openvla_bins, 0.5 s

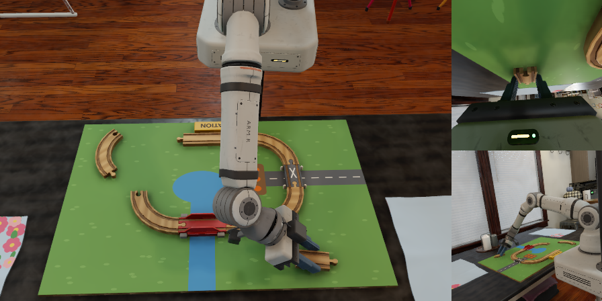R 178 219 889, 71 53 47, 10 -73 67, 37. Camera 828, 0 -68 -74

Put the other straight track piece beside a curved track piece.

115 103 112 128 136 137 66
